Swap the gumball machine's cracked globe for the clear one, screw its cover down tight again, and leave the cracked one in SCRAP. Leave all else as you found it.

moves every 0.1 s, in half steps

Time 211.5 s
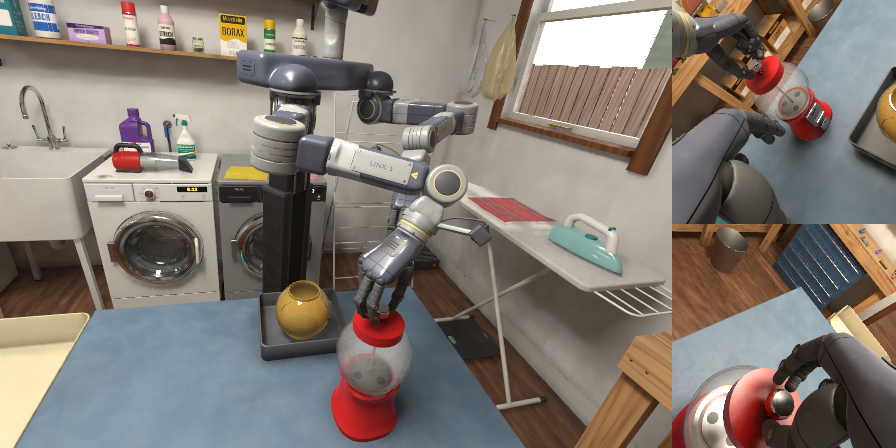C526 R531597368499600500419500442035t514522624i524571625m507572625r490540564l479539558e475536406 L546591432499600500524500597096t515513623i524394624m506394625r490460566l479461560e596530523

Rr500500502
R495500507l500500501
R495500507r500501502
hold
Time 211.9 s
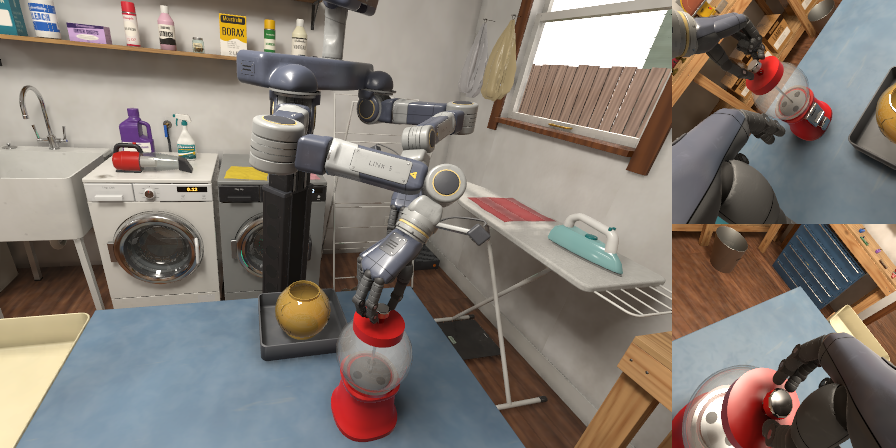C526 R531597368500600500418500442035t514522624i524571625m507572625r490540566l478539560e474536406 L546591432500600500524500597096t515513623i524394624m506394625r490460566l479461560e596530523

hold
hold
R496500505
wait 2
R499500505
hold
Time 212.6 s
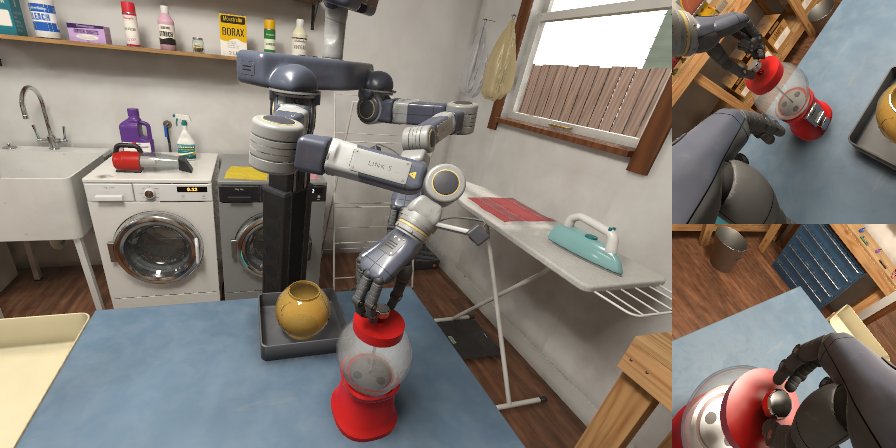C526 R530597368500600500418500442035t514522624i524571625m507572625r490540566l478539560e474536406 L546591432500600500524500597096t515513623i524394624m506394625r490460566l479461560e596530523

hold
R499500505500496500500t501504500i500496500m500496500
R499500505500492500500
R498500504499492498500m500496500
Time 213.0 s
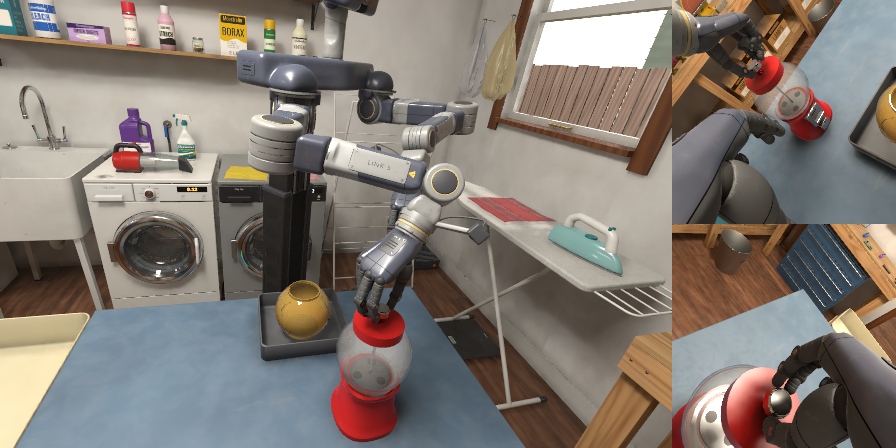C526 R531597368500600501421500439029t515525624i524568625m507568625r490540566l478539560e473536406 L546591432499600500524500597096t515513623i524394624m506394625r490460566l479461560e596530523

R498500504499494498500t500503500i500496500m500496500
R498500504500496500500t500498500m500496500
R498500504500496500500i500496500m500496500
Ri500496500m500496500
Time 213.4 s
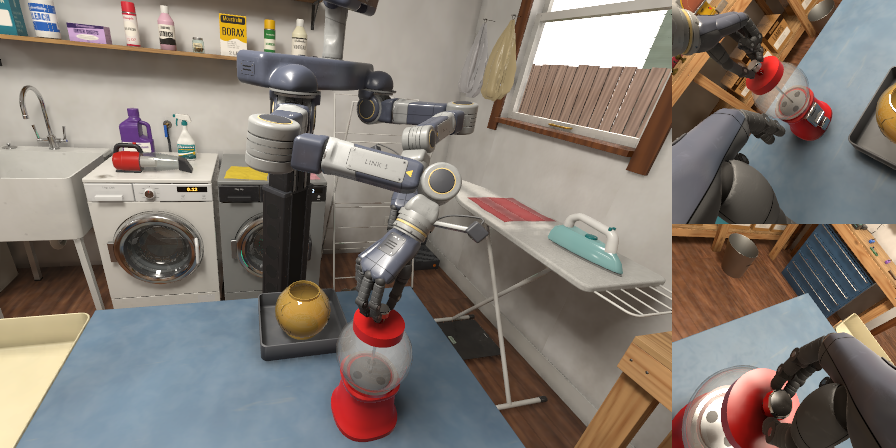C526 R530597368500600500423500436026t515523624i524564625m507564625r490540566l478539560e472536406 L546591432500600500524500597096t515513623i524394624m506394625r490460566l479461560e596530523

R499502505500502500500i500496500m500501500
R499502505500506500500t500501500i500501500m499500500
R500504507500512500500t501514497i499495498m499494497r500500498l500500499
R500504507500528500500t503526493i498489496m499487495r500500497l501500497
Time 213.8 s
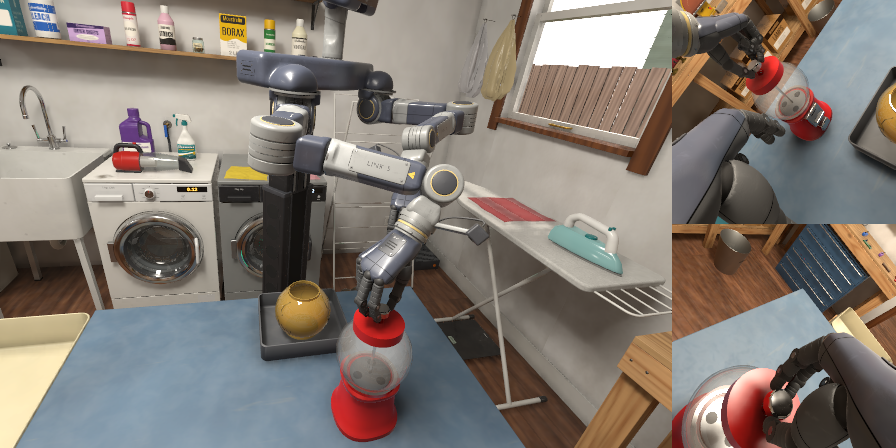C526 R531597368500600500418500443023t515525623i524563625m506563625r490540565l478539559e473537406 L546591432500600500524500597096t515513623i524394624m506394625r490460566l479461560e596530523

R499502505500550500500t502519495i498491497m500491496
R497502506500564500500t503520495i498490497m500490496r500500497l501501497e593514509
R496502509500568500500t505523493i498489496m500488495r500500497l501501497
R496502509500550500500t507526491i498488496m499486494
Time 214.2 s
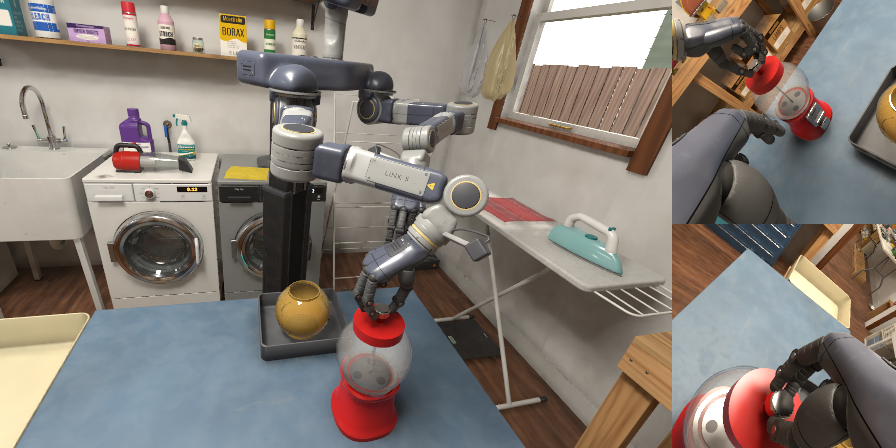C526 R531597368499600500401499485021t511527623i524562625m506564625r490540562l479540555e483539407 L546591432500600500524500597096t515513623i524394624m506394625r490460566l479461560e596530523

R496502509502522499500t508529489i497486495m499484493r500500497l500500498
R496502509502506499500t509531488m499483492l500500498
Ri497485494r500501497l500500498
Rr500501497l500501498
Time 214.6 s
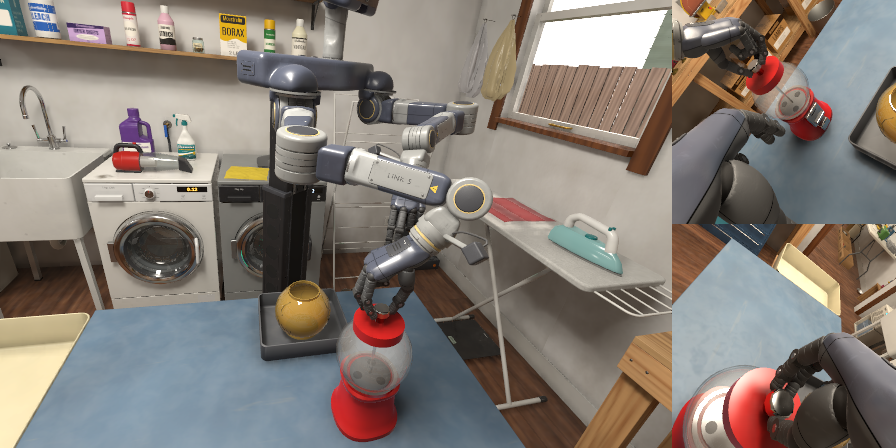C526 R531597368500600501400500490020t511527623i524562625m506563625r490541558l479540553e485540407 L546591432500600500524500597096t515513623i524394624m506394625r490460566l479461560e596530523

hold
Rt508526491i497487496m499486494
R496500509500502500500t504511498i499495499m500494498r500500501
R496498509t500499500i500501500m500501500l500499501
Rt500498500i500502500m500502500
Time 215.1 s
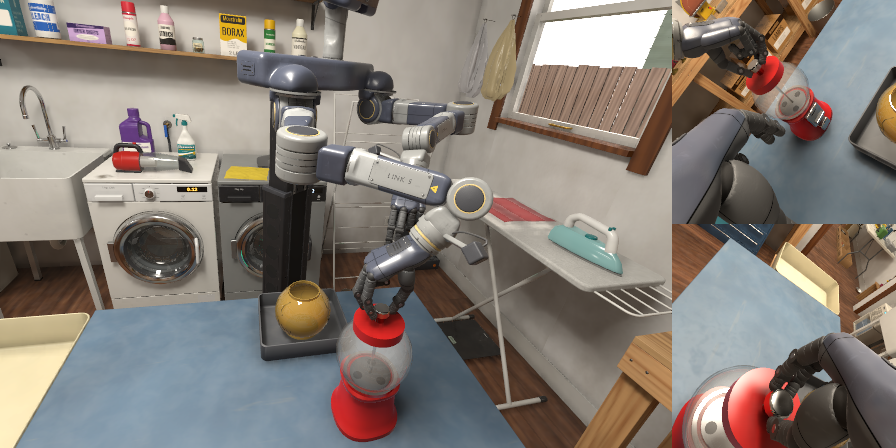C526 R531597368500600500400500491022t512526624i525562625m506564625r490541558l478541552e485540407 L546591432500600500524500597096t515513623i524394624m506394625r490460566l479461560e596530523

R496500509500498500500t500497500i500503500m500503500
R497500506500492500500t500497500i500503500m500504500e542496508
R497500506500486500500t501495500i499507500m500506500r500500502l500500502e536494507
R499500505500488500500t502497500m500505500l501498503
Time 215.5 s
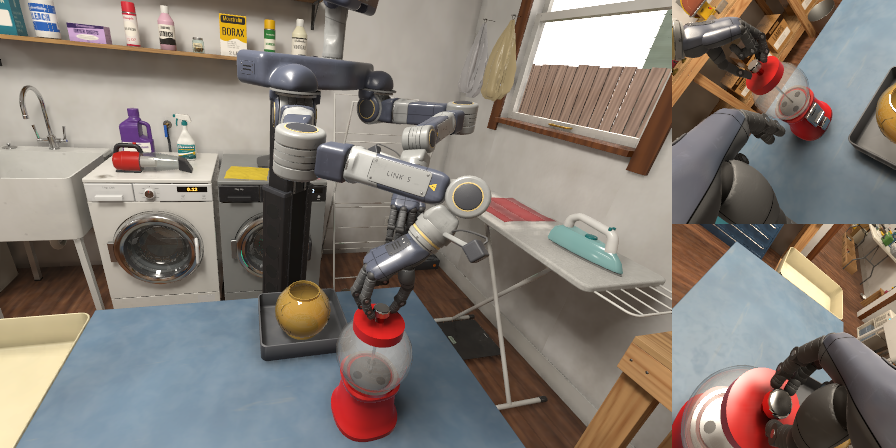C526 R530597369500600500401500486031t511522624i525567625m506569625r490541559l478540553e484539407 L546591432499600500524500597096t515513623i524394624m506394625r490460566l479461560e596530523

Rt503499500i499505500r500499506l501499505
hold
R497500506r500500504
Rr500500502l500500502
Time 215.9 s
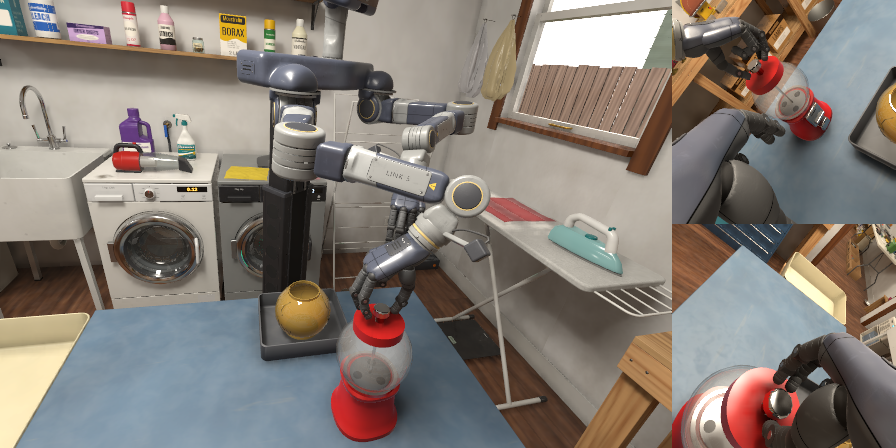C526 R530597368499600501401499483036t514521624i524572625m506572625r490540565l479539558e484538407 L546591432499600500524500597096t515513623i524394624m506394625r490460566l479461560e596530523

Rt501500501
Rr500500501
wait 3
R498500504499474498500
R498500504499448498500
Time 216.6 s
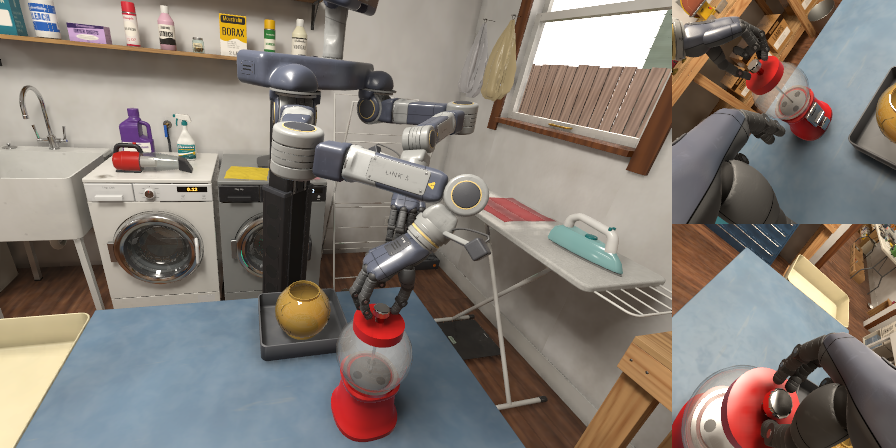C526 R531597368500600500403500476036t515521625i524572625m506572625r490540566l479539559e482538407 L546591432499600500524500597096t515513623i524394624m506394625r490460566l479461560e596530523

R499500505500438500500e497488499
R499500505500442500500
R499498505500466500500
R499500505500490500500
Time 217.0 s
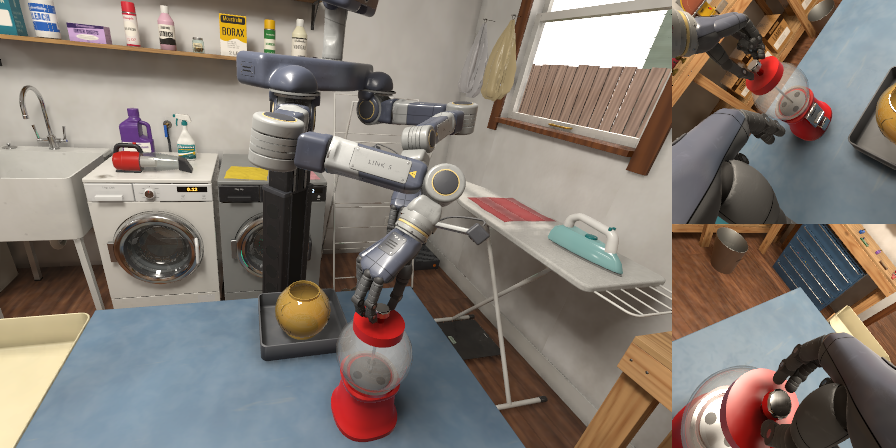C526 R530597368499600500419500441036t515521625i524572625m506572625r490540566l479539559e474535406 L546591432500600500524500597096t515513623i524394624m506394625r490460566l479461560e596530523

hold
hold
hold
hold
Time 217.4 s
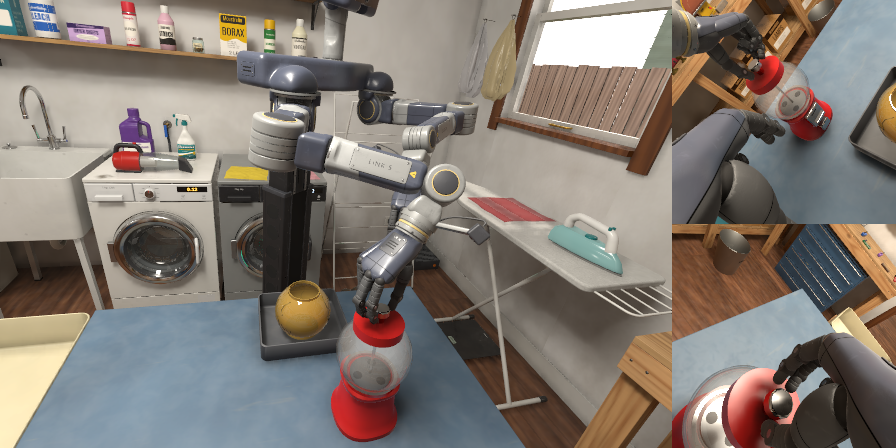C526 R531597368499600500420500441036t515521625i524572625m506572625r490540566l479539559e474535406 L546591432499600500524500597096t515513623i524394624m506394625r490460566l479461560e596530523

R497498506500498500500t500506500i500496500m500496500
R498500504500496500500
R498500504499496498500i500496500m500496500
R498500504499496498500t500500499i500496500m500496500
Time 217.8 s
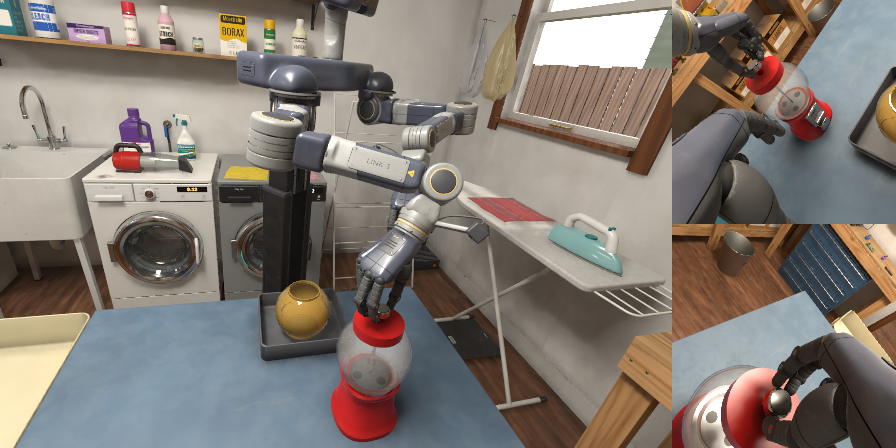C526 R531597368500600500421500438028t515525625i524568625m506568625r490540566l479539559e473535406 L546591432500600500524500597096t515513623i524394624m506394625r490460566l479461560e596530523

R498500504500494500500i500496500m500496500
Ri500496500m500496500
Rt500499500i500496500m500496500
R499502505500504500500i500496500m500496500
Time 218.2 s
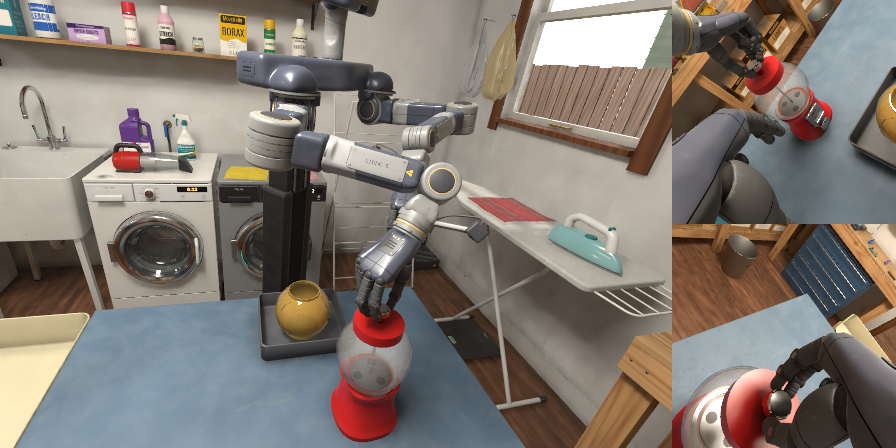C526 R530597368500600500422500437025t515523624i524563625m506563625r490540566l479539559e472535406 L546591432500600500524500597096t515513623i524394624m506394625r490460566l479461560e596530523

R499504505500508500500i499500500m501500500
R500504507502516499500t501514497i499495498m500495498r500500499l500501499
R500504507502536499500t503527492i498489496m499490495r500500497l501500498
R500502507500558500500t504535487i498484494m499484492l501500497
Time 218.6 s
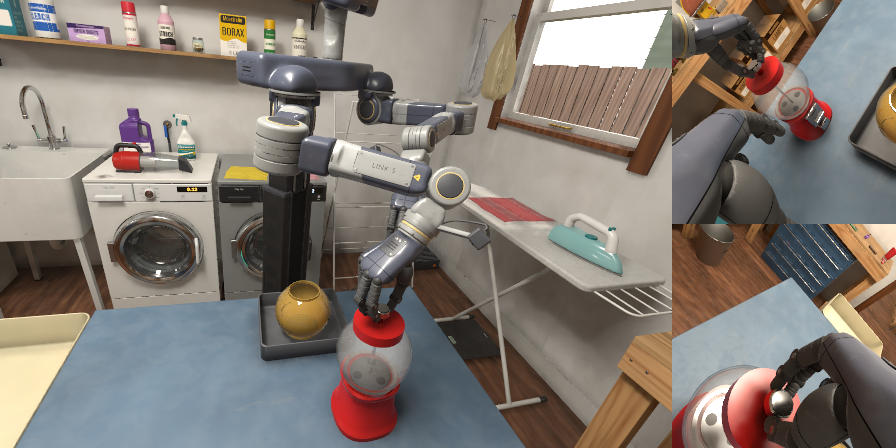C526 R531597368500600500411500455022t513526624i524562625m506563625r490540564l479539558e476537406 L546591432500600500524500597096t515513623i524394624m506394625r490460566l479461560e596530523

R498502508500568500500r500500497l501500497e594516511
R496502509500564500500t508533488i497483494m499482492r500500497
R496502509500538500500l500500498
R494502510500514500500t512532487r500500497l500500498
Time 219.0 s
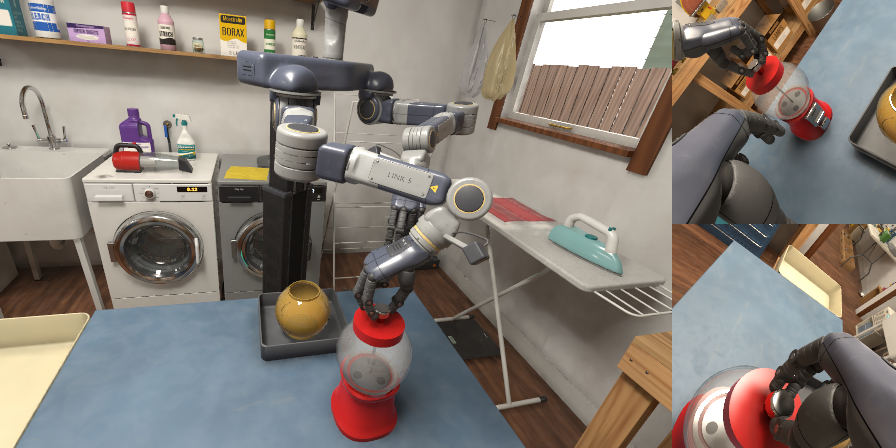C526 R531597368500600500401500490019t509528623i524561625m505563625r491540561l479539555e485539407 L546591432499600500524500597096t515513623i524394624m506394625r490460566l479461560e596530523

hold
R496502509502500499500t514533487r500500497l500501498
hold
hold
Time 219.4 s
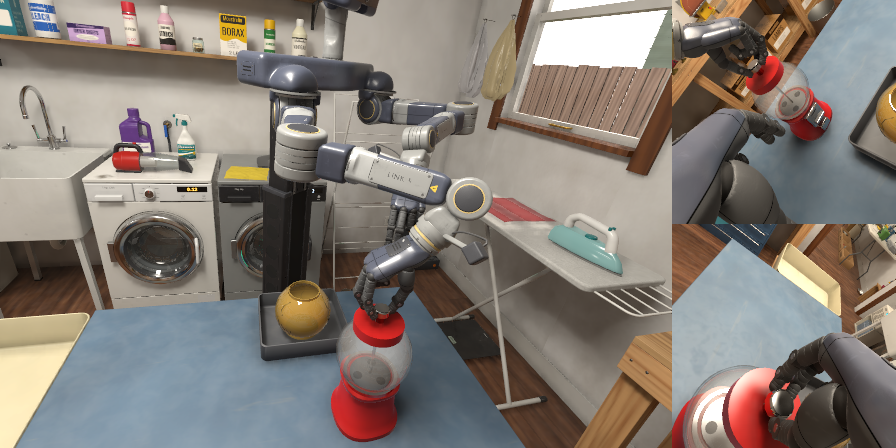C526 R530597368500600500400500490020t510527623i524561625m505562625r491540558l479540553e485539407 L546591432500600500524500597096t515513623i524394624m506394625r490460566l479461560e596530523

Rt514533487r499501499l500501499
hold
Rt512528490i497486495m501485494
R496502509500502500500t505513497i499494498m501494498
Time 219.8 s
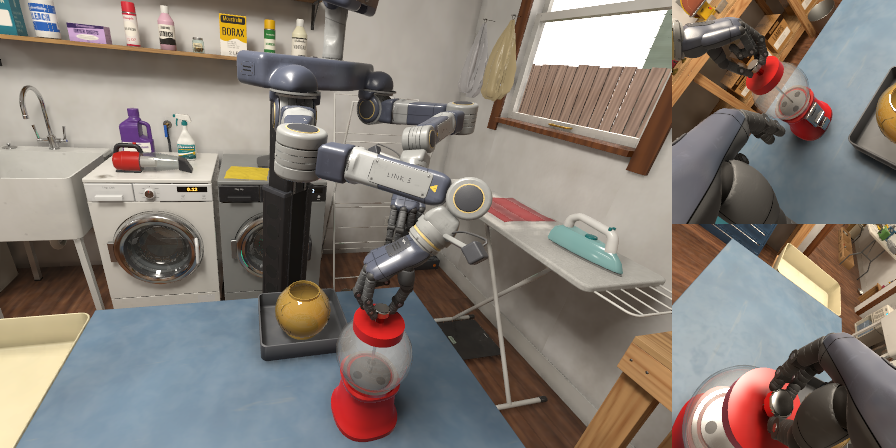C526 R530597368500600500400500490020t511527624i524561625m505562625r490541557l478541552e485539407 L546591432500600500524500597096t515513623i524394624m506394625r490460566l479461560e596530523

R496498509500504500500t499500500i500501500m500501500r501499500l500499501
R497498506500502500500t499498500i500502500m499502500
R497500506500498500500t499497500i499503500m499503500
R497500506500490500500t500497500i500503500m499504500
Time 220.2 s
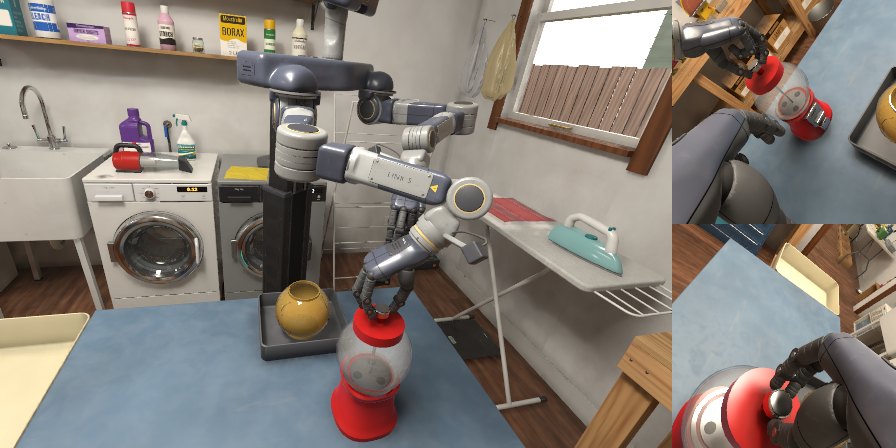C526 R530597368500600501401500490026t510524624i524565625m505565625r491540557l478540553e485539407 L546591432499600500524500597096t515513623i524394624m506394625r490460566l479461560e596530523

R497500506500484500500t502495500i500509500m500507500r500499502l501500502
Rt504497500i500507500m501506500r499501505
R497500506500496500500i499505500r499500505l501499505
Rt503500500m501502500l500499504
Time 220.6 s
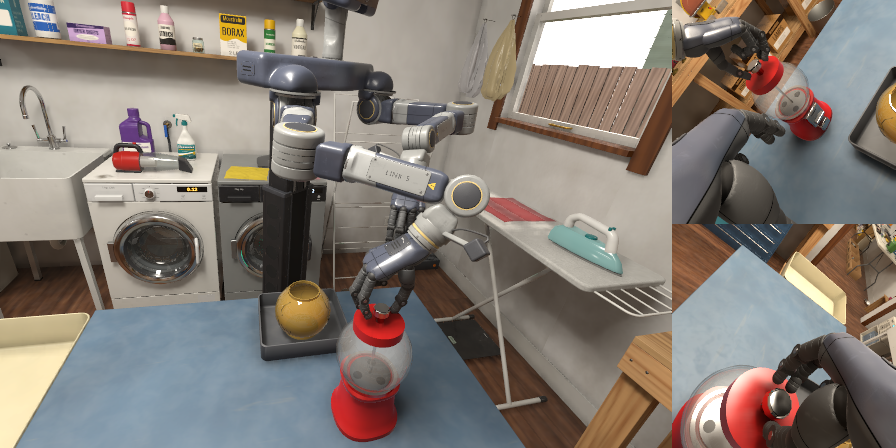C526 R530597369499600501401499483036t513521624i524572625m505572625r490540562l479539556e484539407 L546591432500600500524500597096t515513623i524394624m506394625r490460566l479461560e596530523

Rm501501500r500500502l500499504
Rr500500502l500500502
Rr500500502
R499500505r500500502
hold
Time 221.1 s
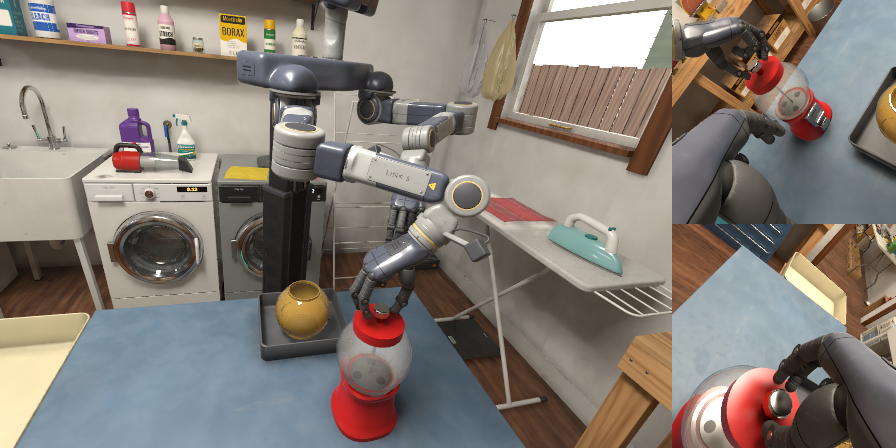C526 R531597368499600500401499483037t514521624i524572625m506572625r490540565l479539559e484539407 L546591432500600500524500597096t515513623i524394624m506394625r490460566l479461560e596530523

R499500505
hold
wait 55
R497494506499496498500t501497501i500504500m500504500
R497488506499490498500t501488501i500513500m500513500
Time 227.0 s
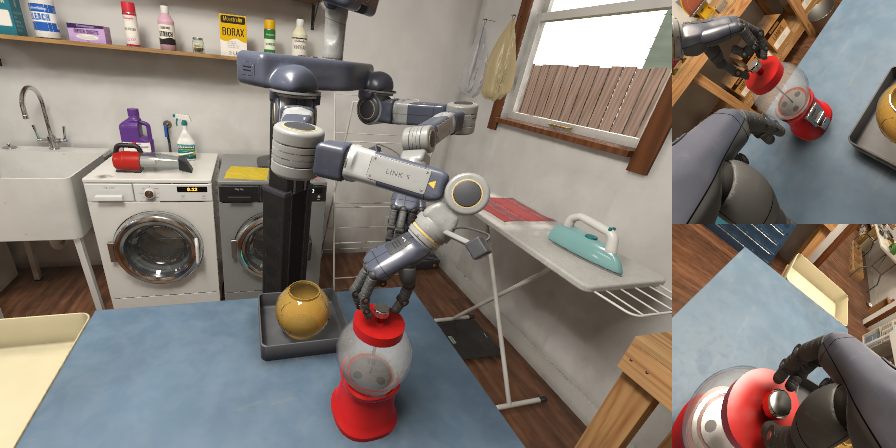C526 R531596368500600500402500481041t515519624i524574625m506575625r490540565l479539559e483538407 L546591432499600500524500597096t515513623i524394624m506394625r490460566l479461560e596530523

R497476506500480500500t500480500i500520500m500520500e530476504
R496466505500472500500t500477500i500521500m500522500e521460504
R478458501500468500500i500515500e504446502
R452460497500466500500e477440504
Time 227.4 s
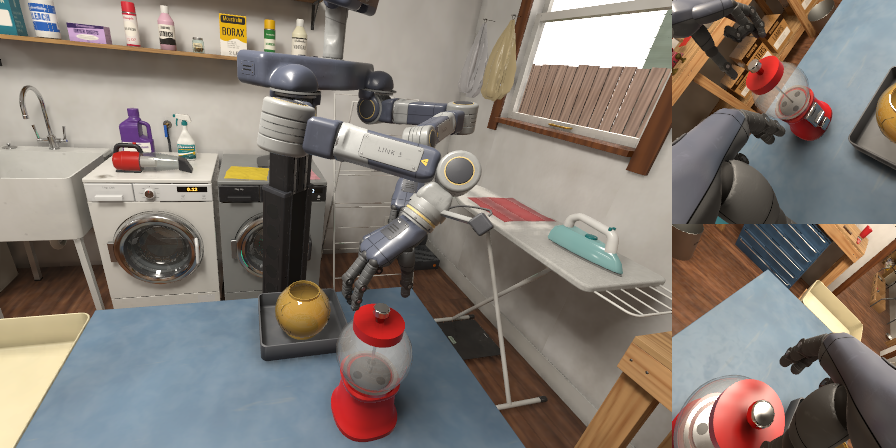C526 R527588368499600500408499460088t515495625i524598626m506598626r490540565l479539559e478528407 L546591432499600500524500597096t515513623i524394624m506394625r490460566l479461560e596530523

R423466491500468500500
R401472488502470499500
R392476488502470499500e419500512
R392476488499470498500
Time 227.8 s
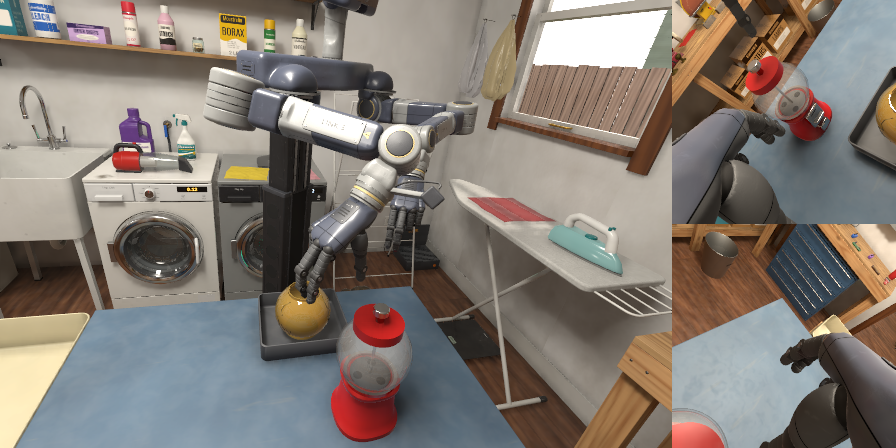C526 R506582364500600500420500439090t515494625i524599626m506599626r490540565l479539559e455520410 L545591432500600500524500597096t515513623i524394624m506394625r490460566l479461560e596530523

R394476487500470500500
R396476488500472500500
R415480493500478500500
R440486495500484500500
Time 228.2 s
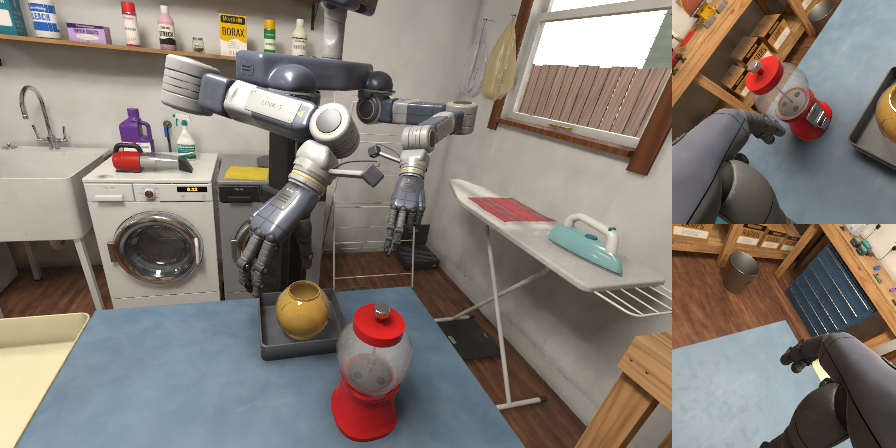C526 R486577361500600500434500425090t515494625i524599626m506599626r490540565l479539559e433517421 L546591432500600500524500597096t515513623i524394624m506394625r490460566l479461560e596530523

R469492499
R489500501500498500500
hold
hold
